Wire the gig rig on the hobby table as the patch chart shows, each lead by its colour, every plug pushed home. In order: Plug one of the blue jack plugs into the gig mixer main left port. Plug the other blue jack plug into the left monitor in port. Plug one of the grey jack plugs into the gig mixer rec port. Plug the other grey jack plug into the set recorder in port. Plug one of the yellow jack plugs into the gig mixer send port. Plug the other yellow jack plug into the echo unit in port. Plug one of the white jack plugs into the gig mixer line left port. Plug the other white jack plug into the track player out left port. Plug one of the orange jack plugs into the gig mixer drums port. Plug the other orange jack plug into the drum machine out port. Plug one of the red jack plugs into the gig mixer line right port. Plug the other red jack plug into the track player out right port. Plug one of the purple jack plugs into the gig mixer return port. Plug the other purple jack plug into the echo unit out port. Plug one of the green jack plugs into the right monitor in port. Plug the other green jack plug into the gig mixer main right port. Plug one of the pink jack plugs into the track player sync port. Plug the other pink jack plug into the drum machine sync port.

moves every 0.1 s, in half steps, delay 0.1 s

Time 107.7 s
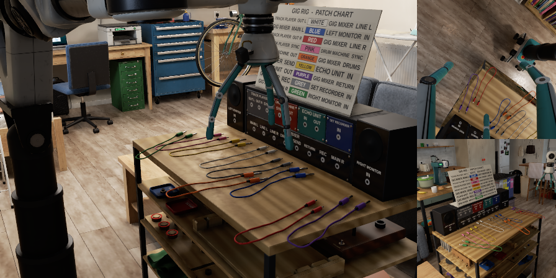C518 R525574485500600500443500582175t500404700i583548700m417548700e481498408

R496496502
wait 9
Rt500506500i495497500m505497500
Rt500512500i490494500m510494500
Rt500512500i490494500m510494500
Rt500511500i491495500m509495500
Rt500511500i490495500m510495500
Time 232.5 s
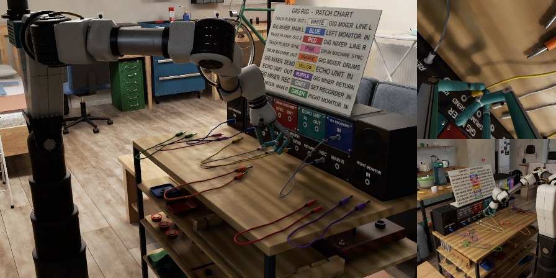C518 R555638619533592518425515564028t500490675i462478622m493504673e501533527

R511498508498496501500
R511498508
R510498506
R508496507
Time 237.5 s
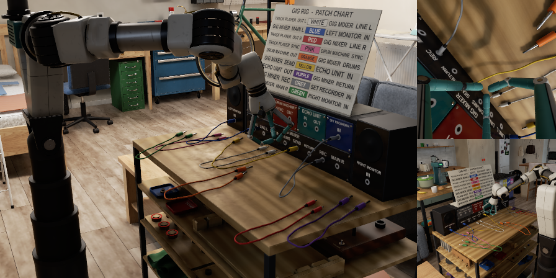C518 R550625620533593520422515560015t500485668i511506667m487507668e500525523

R394424534500482500500
R398434547502482499500i501501501
R407450568503482501500e504474529
R416470590501482502500e510478560
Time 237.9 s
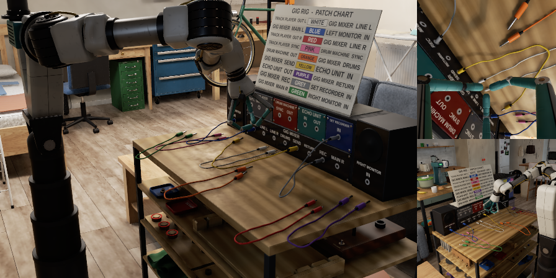C518 R534614626531592523416515553016t500486667i512507667m487507668e500520523

R427488607500482500500
R437506615502482499500
R454530613502482499500
R471554607502482499500
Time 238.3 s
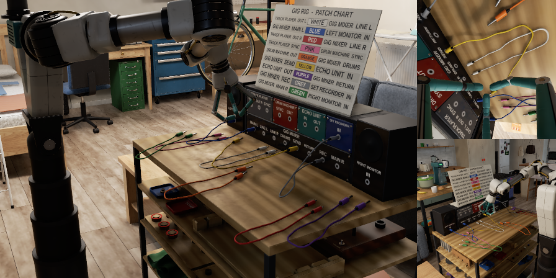C518 R522613643529592527412515544016t500486667i512507668m487507668e502519538

R484574600502482499500
R493582596504482500500e503554586
R497576582504484500500
R499560564504488498500
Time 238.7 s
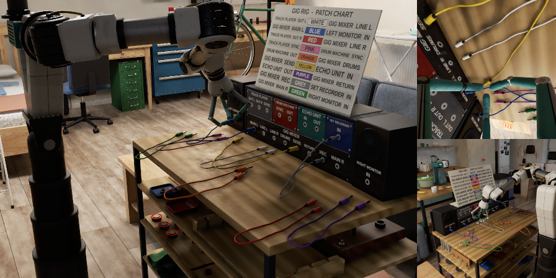C518 R520626661525592531407514534016t500486667i512507668m487507668e503527553

R499540541502492499500
R497520521
hold
hold
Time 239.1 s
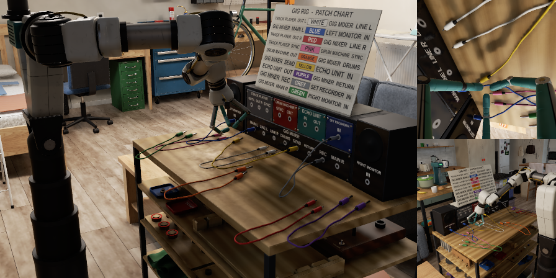C518 R520631666524592532406514531016t500486667i512507668m487507668e502531558

hold
Ri494496504
hold
Ri488493492
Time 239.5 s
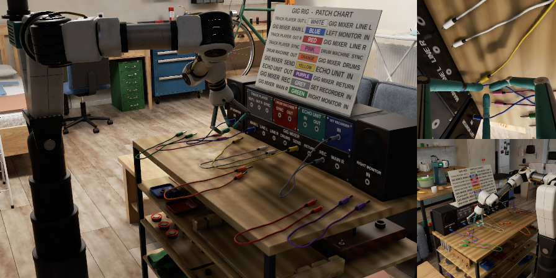C518 R520631666524592532406514531013t500486667i508504671m487507668e502531558

Ri488493491
Ri488493491
Ri489494490
Ri489494490
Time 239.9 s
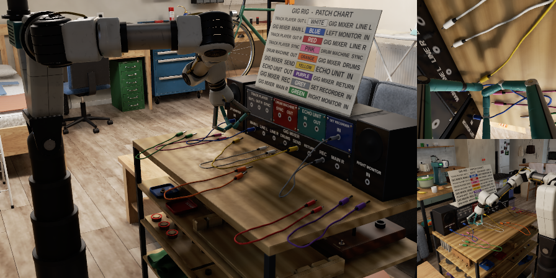C518 R520631666524592532406514531014t500486667i491495657m487507668e502531558

Ri490494489
Ri491495489
Ri491495489
Ri492495488
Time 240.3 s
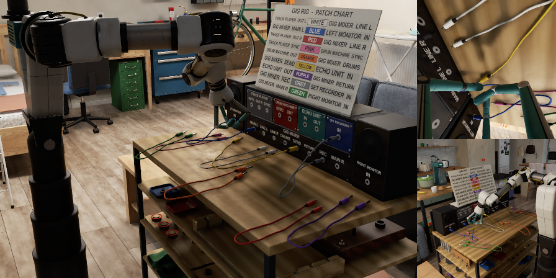C518 R520631666524592532406514531023t500486667i479488643m487507668e502531558

Ri493496490
Ri493496491
Ri493496493
R498508501i497498497
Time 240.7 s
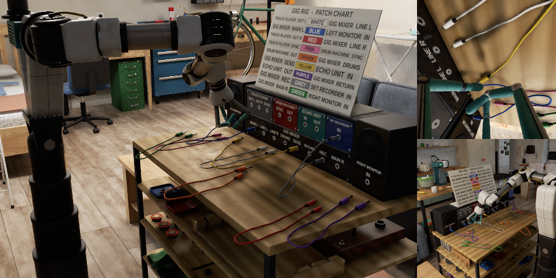C518 R520631666524592532406514531029t500486667i471483632m487507668e502531558

R498526501i497498497
R496546502i497498497
R496560502
R497560504i497499497
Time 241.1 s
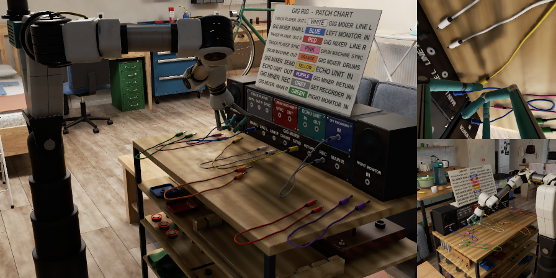C518 R520637666524592532406514531032t500486667i467481628m487507668e502535559

R500552504i497499497
R501538506i497499497
R503524505i498498497
R500512504i498498497
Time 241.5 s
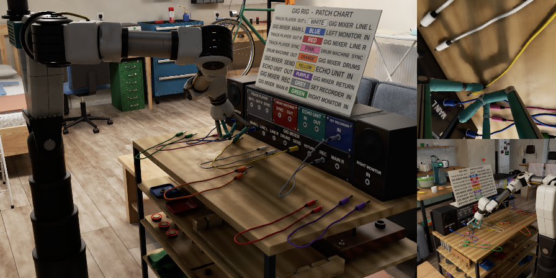C518 R520645667524592532406514531035t500486667i464479625m487507668e502540560

R499506503i498499497
hold
hold
hold
